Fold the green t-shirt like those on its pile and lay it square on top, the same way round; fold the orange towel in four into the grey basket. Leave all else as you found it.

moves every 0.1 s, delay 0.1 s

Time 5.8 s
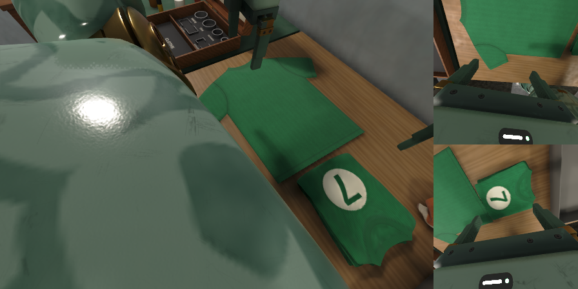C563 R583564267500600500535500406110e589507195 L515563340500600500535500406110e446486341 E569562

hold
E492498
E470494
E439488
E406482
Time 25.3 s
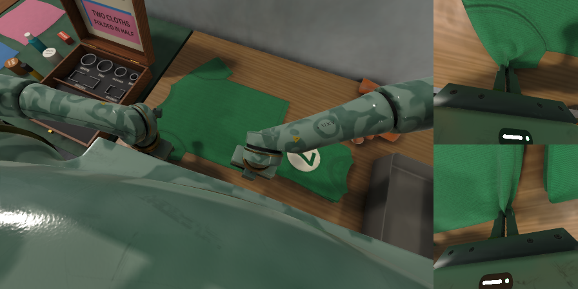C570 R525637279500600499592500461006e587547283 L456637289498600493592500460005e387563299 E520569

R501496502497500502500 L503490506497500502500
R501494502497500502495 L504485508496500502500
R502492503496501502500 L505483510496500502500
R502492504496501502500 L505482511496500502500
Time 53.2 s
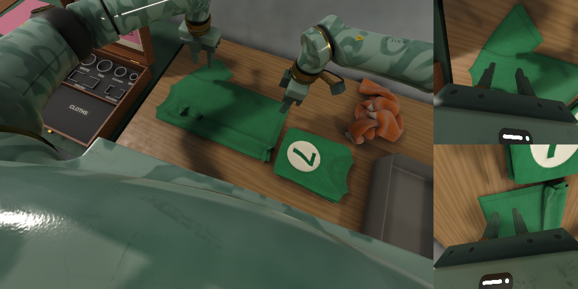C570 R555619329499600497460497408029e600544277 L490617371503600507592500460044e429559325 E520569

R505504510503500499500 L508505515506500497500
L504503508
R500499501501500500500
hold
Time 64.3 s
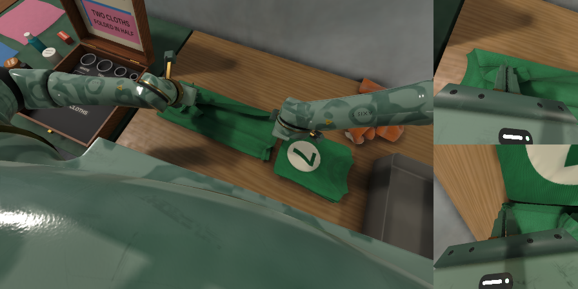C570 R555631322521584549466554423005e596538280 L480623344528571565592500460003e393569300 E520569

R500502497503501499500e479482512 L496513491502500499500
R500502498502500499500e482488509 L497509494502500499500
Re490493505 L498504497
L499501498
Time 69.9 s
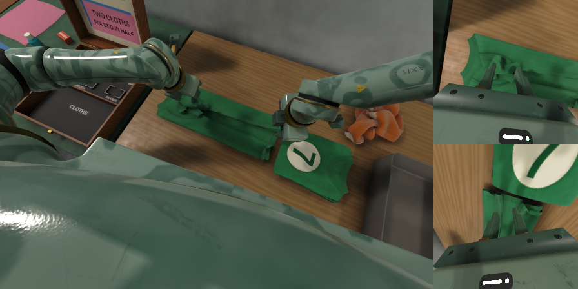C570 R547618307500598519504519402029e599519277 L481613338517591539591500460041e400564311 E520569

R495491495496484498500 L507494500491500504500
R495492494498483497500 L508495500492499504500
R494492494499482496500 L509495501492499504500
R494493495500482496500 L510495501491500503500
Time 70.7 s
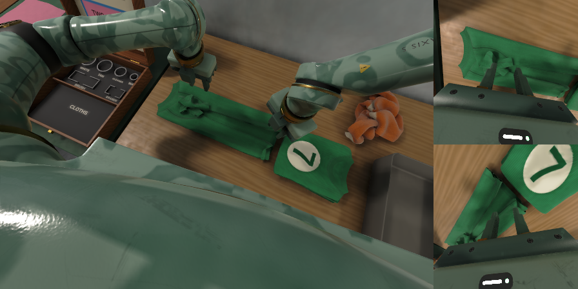C570 R542612303501599513554510416032e593510279 L489609339506599514592501460038e416560321 E520569

R494494495499481496500 L515496503492500503497
R494494495500482497503 L515497504491500503500
R494495495500482497500 L516498504491500504500
R494496496499482496500 L517497504492500504500
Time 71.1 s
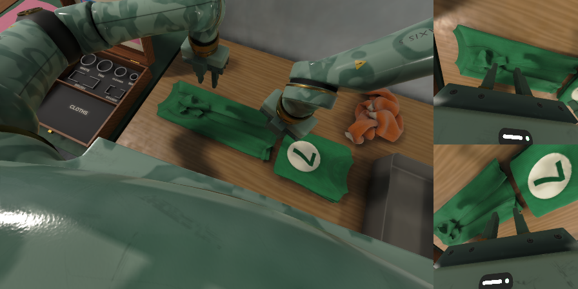C570 R539610301503599513576506435035e588506279 L496608341500600500592500460035e427558326 E520569

R494497496499483496500 L516498504493500503500
R495497496500486497500 L514499504494500502500
R496497497500489498500 L512499503495500502500
R498498498500492499500 L508499502496500502500
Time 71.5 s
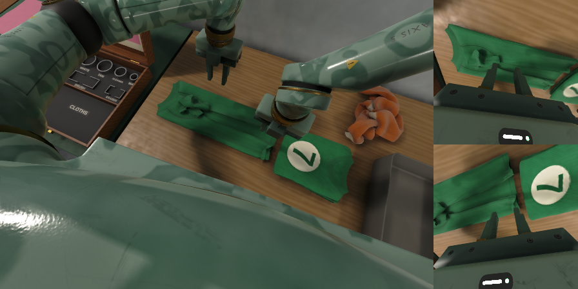C570 R537608299505599513589501455035e584503280 L502607343495599490592500460035e437556328 E520569

R499499499500495499500 L504499501
hold
hold
hold
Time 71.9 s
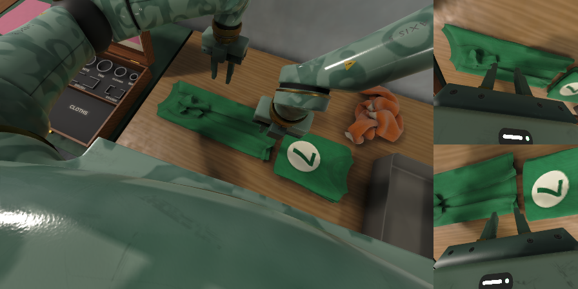C570 R537608299506599513592500460035e583503280 L504607343494599487592500460035e438555328 E520569

R500500499 B500499499
B499491495
B498479488
B497468481
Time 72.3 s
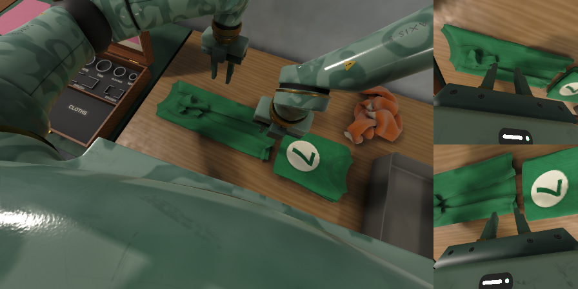C570 R537608299506599513592500460035e586503278 L504607343494599487592500460035e442555327 E520569

B497465479
B498471483
B499484491
hold
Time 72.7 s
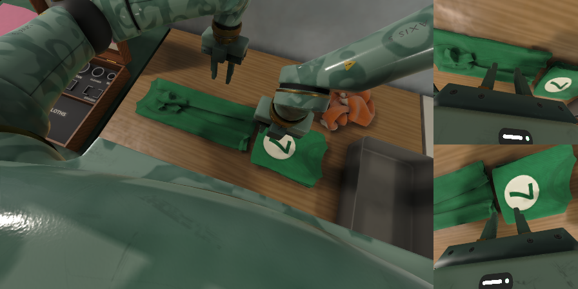C570 R536608299505599513592501460035e582503280 L504607344494599487592501460035e437555328 E520569

hold
hold
hold
hold
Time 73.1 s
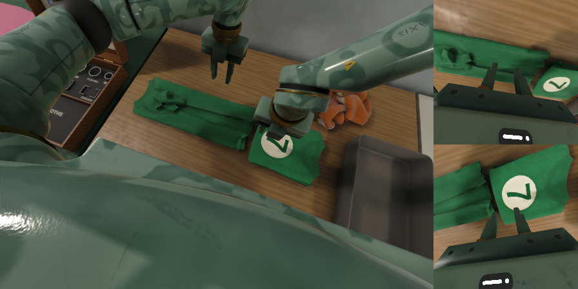C570 R536608299506599513592500460035e583503280 L504607343494599487592500460035e438555328 E520569

hold
hold
hold
hold
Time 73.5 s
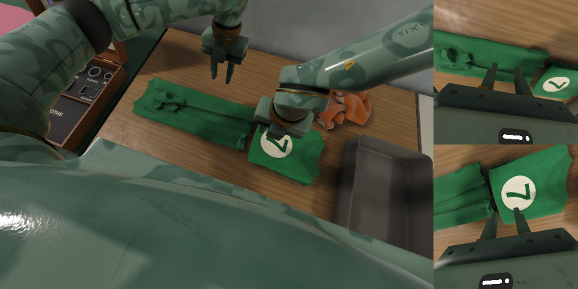C570 R537608299506599513592500460035e583503280 L504607343494599487592500460035e438555328 E520569

R494502500 L504502497
R488504502501499500500 L509506493499499500500
R482508503502498499500 L514511490498498501500
R478511503503497499500 L519513488497497501500
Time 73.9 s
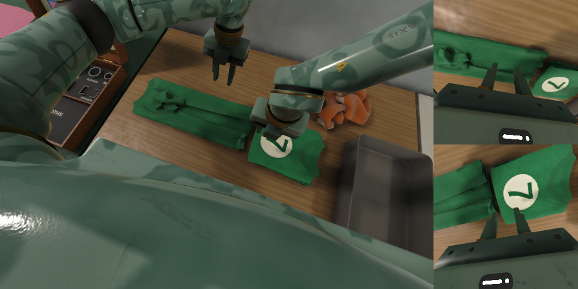C570 R533610300506599514592500461035e579505283 L507609342494599486592500461035e442557328 E520569

R477514504503497499500 L522516486497497501500
R477517505503497499500 L524519486498497501500
R480519505503497499500 L524521486498497501500
R484520504e486522508 L524521487
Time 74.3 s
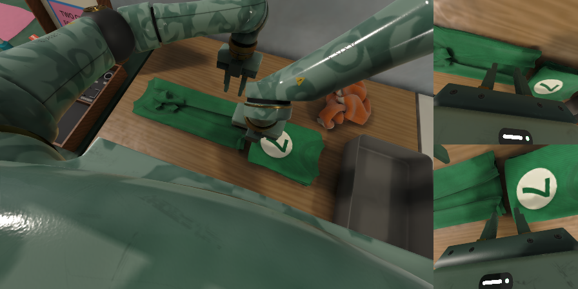C570 R523617302507598518594500465035e568512287 L516617336493598481594501465035e452561326 E520569

R488520503e495528507 L521520489
R490519503e500529505 L519518491
R493516502e501524503 L515515493
R496511501e501516502 L511510495
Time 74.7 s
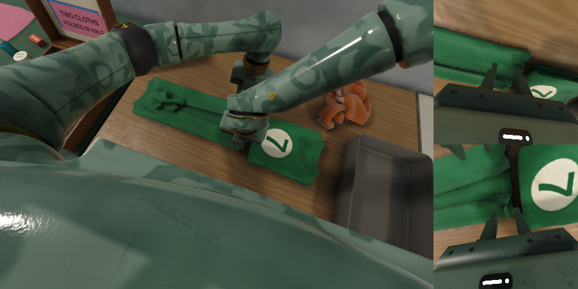C570 R518626303507598519594500466035e567524289 L525626332492598480594500466035e461566322 E520569

R498506500e502509501 L505506497
hold
L500499500
hold
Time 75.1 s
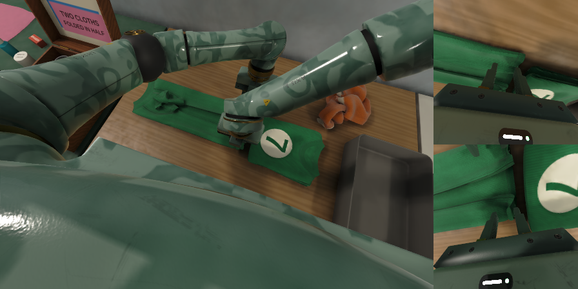C570 R517628304507598519594500466035e567526290 L527628331493598481594500466035e462567321 E520569

R500501499 L500500499
R499507500e501510501 L501506501
R497512500e504519501 L502512502
R497514499e502520500 L503515501
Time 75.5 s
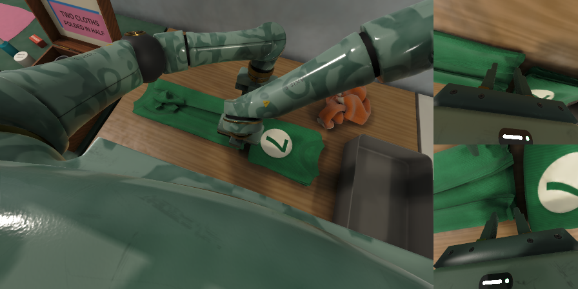C570 R517630304507598519594500466035e568530290 L528630331493598481594500466035e463568321 E520569

R498514499501500500500e497514500 L503513502
R498509499 L502508500
L500503500
hold
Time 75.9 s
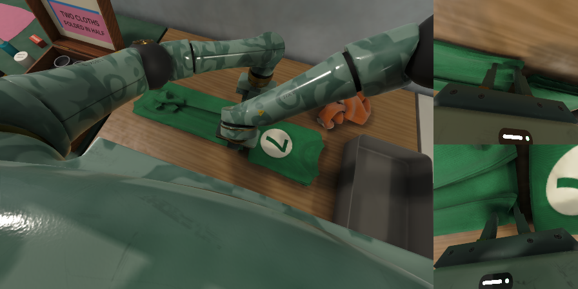C570 R516635304507598520594500466035e567534290 L529635332493598481594500466035e465570319 E520569

hold
hold
R500500500 L500501499
R500502500 L500502499
R500502500 L500502499
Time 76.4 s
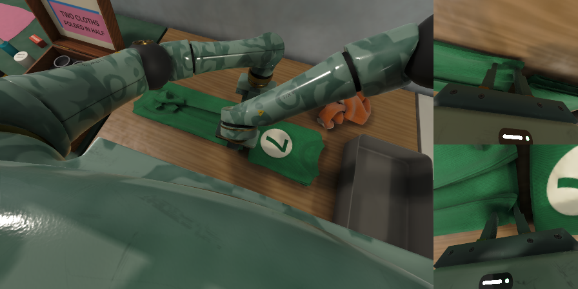C570 R516635304507598520594500466035e567534290 L529635332493598481594500466035e465570319 E520569

R500502500 L500502499
R500502500 L500503499
R500502500 L499503499
R500502500 L499503499
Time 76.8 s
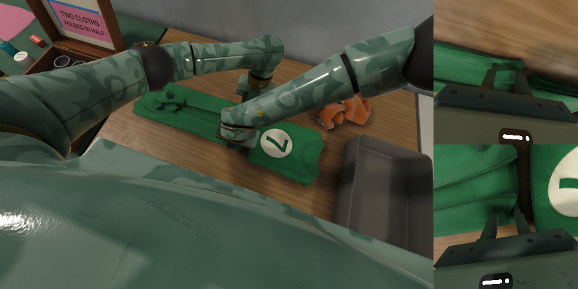C570 R516636304507598520594500466035e567535290 L529636332493598481594500466035e465570318 E520569

R500502500
R500502500
R500502500 L499503499499500500500
hold
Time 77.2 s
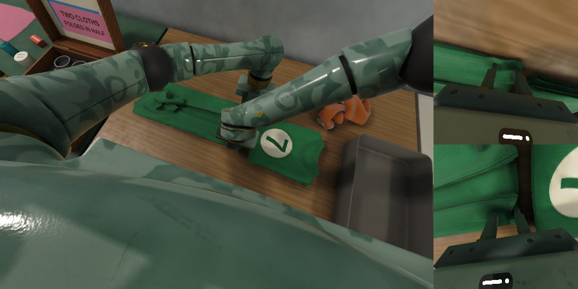C570 R516637304507598520594500466034e567535290 L529636332493598481594500466035e465570319 E520569

hold
L499502499
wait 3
L499503499
hold
hold
R500502501500500500494 L499503499500500500493
hold
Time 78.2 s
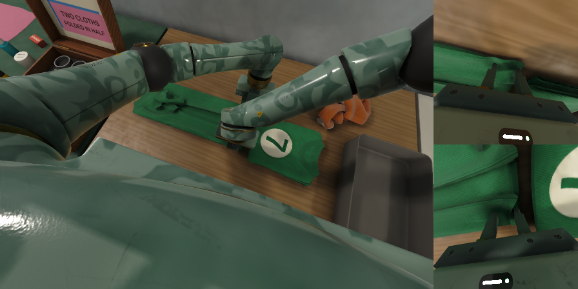C570 R516637304507598520594500466031e567535290 L529636332494598481594499466029e465571319 E520569

R499502501500500500492 L498502500500500500494
R498502501 L497502500
R498502501500500500497 L496503500499500501495
R498502501 L496503500
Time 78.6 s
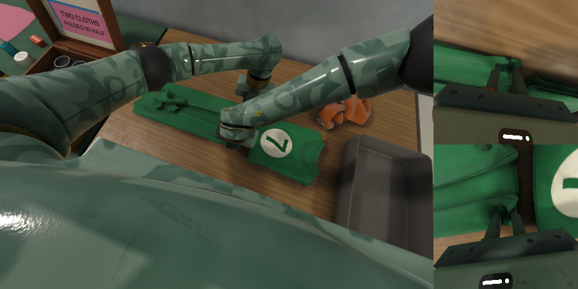C570 R516637305507598520594501466020e566535290 L528636332494598480594499466019e464571319 E520569

R498502501500500500493 L497503500500500500494
R498502501 L497502501
R498502501500500499496 L497503501500500500496
R498502501 L496503501
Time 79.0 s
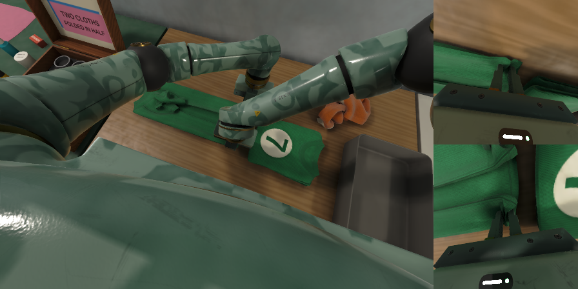C570 R515637305507598520594500466010e565536290 L527636332494598480594499466010e463571319 E520569

R498502501500500500497 L496502500500500501497
R497502501 L496503500
L497503501
R497502500 L496503501
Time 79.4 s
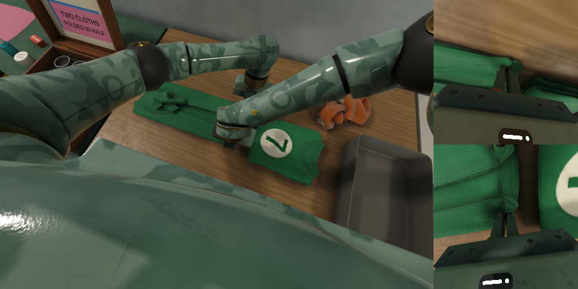C570 R514636305507598520594500466007e564536291 L527636333493598481594500466005e463571319 E520569

R497502501 L496503501
hold
hold
hold
hold
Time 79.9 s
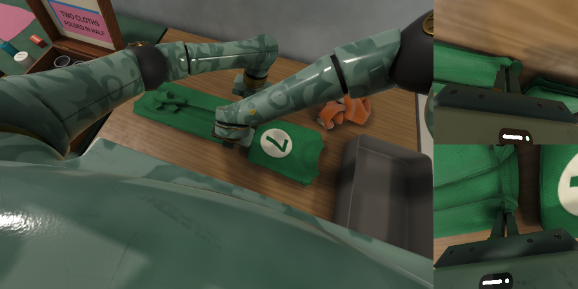C570 R513637305507598520594500466007e564536291 L526636333493598480594499466005e462571319 E520569

hold
R499498499 L498499500
R498493498e505500500 L497494499
R498487497e509500499 L498488498
R499483496e508494499 L500482497
R499480495 L500479496
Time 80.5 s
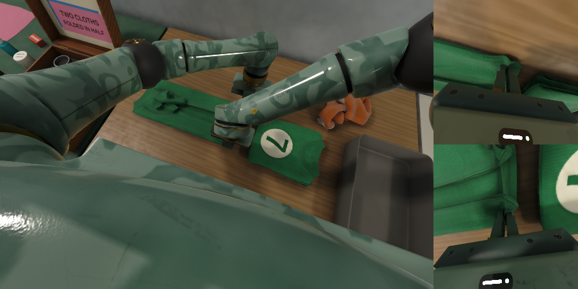C570 R513632304507598520594500466006e567534290 L525633332493598480594500466005e461568321 E520569

R499479493499500500500 L499479494
R500479492 L500479494
R502480491499500499500 L502480493499500499500
R505481489 L505481490
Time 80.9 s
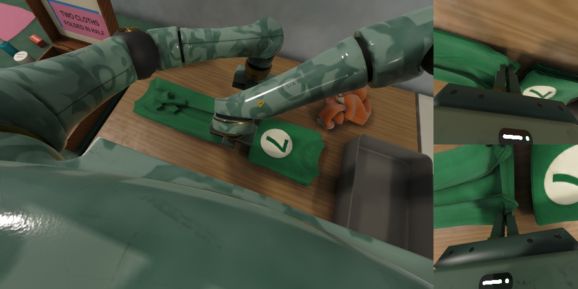C570 R513623301507598519594500466006e568527290 L525624330493598481594500466005e459564323 E520569

R506481487500500498500 L508481488499500499500
R508484487 L509484487499500499500
R509487488499500499500 L509486488
R508490490499500499500 L508489490500500499500
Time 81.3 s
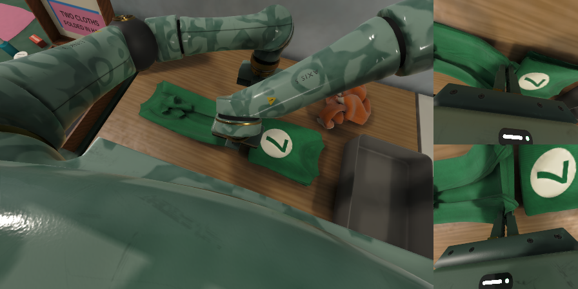C570 R516616296509598519594498466006e571521289 L529616325495598479594498466005e460561325 E520569

R506493492 L506492492500500499500
R503496495
L501499498
hold
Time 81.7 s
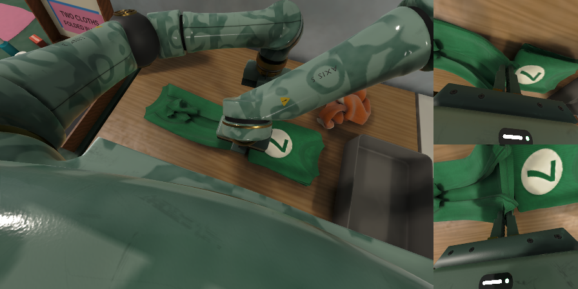C570 R518613293510598519594497466006e572519288 L531614322496598479594497466005e461560325 E520569

hold
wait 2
R503499498499500500500 L503498498499500500500
R507497496498500500500 L507497496499500499500
R511496494498500501500 L512496493499500499500
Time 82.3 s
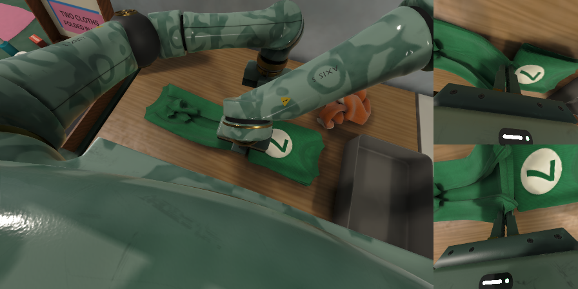C570 R519613293510598518594497466006e574519288 L532613322496598478594496466005e462559324 E520569

R514496492498500501500 L515496491498500499500
R518496491497501501500 L518496490498500499500
R520496490496501501500 L519496490498500499500
R520497490496500501500 L520496489498500498500
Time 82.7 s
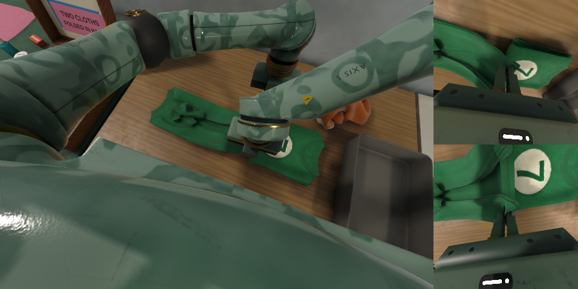C570 R526611290508599514594497466006e582517285 L539612318497597476594494466005e469559323 E520569

R520498490496500501500 L520497489498500498500
R521499490497500500500 L520498489498500498500
R521500491498500500500 L520499490498500498500e518504490
R521500492499500499500 L520501490499500498500e517505490
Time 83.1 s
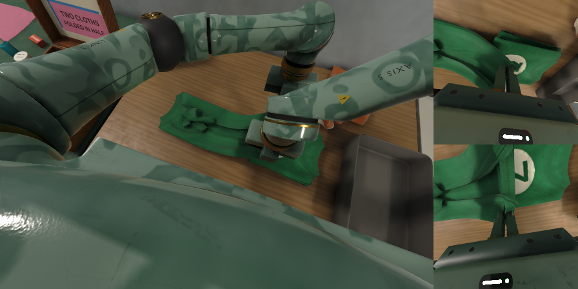C570 R535611286507599509594496466006e591516281 L547611313500596473594491467005e476559319 E520569

R522501491 L521503491499500497500
R521503491499500499500 L522503492499500497500
R522504492499500498500 L522504492499500497500
R522505493 L521505493500500497500
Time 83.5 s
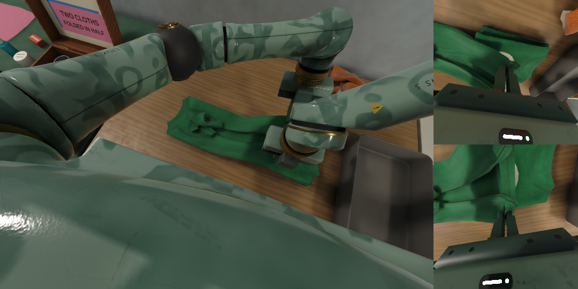C570 R544612282508599508594495466006e598514276 L557612310503595470593487467005e484560314 E520569

R521506494 L521505494500500496500
R520506494500500498500 L521506494500500496500
R521508494 L521508494499500497500
R521511495501500498500 L520511495500500497500
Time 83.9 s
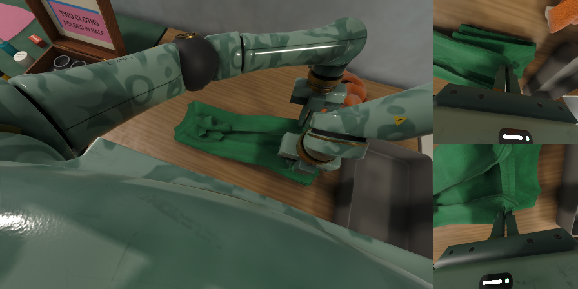C570 R553615279511599508594493466006e604515272 L566614307507595470592482466005e492560308 E520569

R520513496501500498500e517513490 L520514495500500496500
R514514497501500498500e515520492 L514514497
R507514498 L507513499501499498500
R502512499501500499500 L502512499501499498500
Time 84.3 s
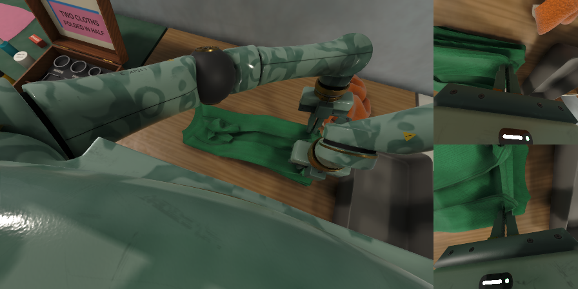C570 R560621278513599509594491466006e609522270 L573621306511594469592478467005e498561302 E520569

R500509500 L500510500
R500505500 L500505500
hold
hold
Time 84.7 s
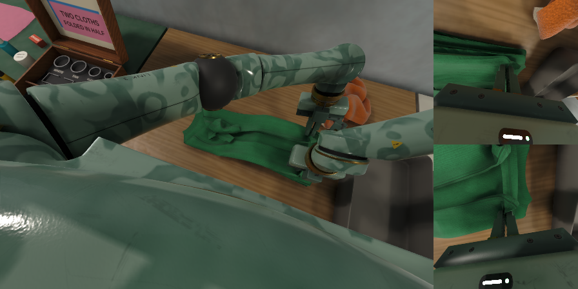C570 R561624278513599510594491466006e609524270 L574624306513594470592477467005e498562301 E520569

hold
hold
R499504498502500505500e516511487 L499504499
R499508496504500509500e526520476 L499507498
R501506497503500507500e517514482
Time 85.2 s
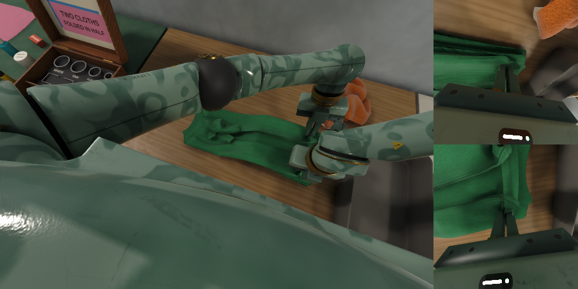C570 R561625278509599511594496466006e615528265 L574625305513594470592477467005e498562301 E520569

R500502499e507505493
hold
hold
hold
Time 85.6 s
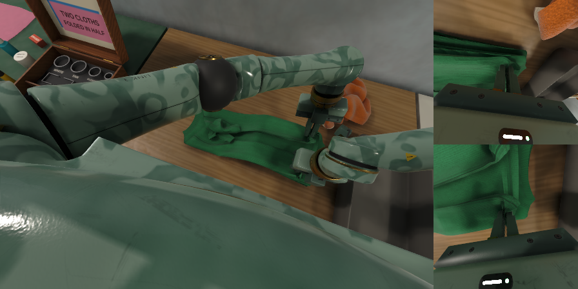C570 R561626277504599513594500466006e617529263 L574625306513595470592477467005e498562301 E520569

R500501499
L499501499
hold
R500500499
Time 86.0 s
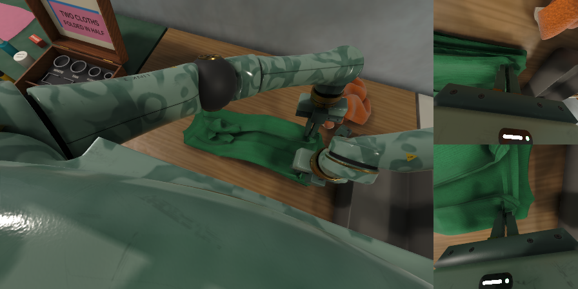C570 R561626277504599514594501466006e617529263 L573625306513595470592477467005e498562301 E520569

L499500499
R500501499500500500506 L499501499499500501504
R501501499 L500503499
R503501498500500500504 L500503498500500500507
R503500499 L499502499
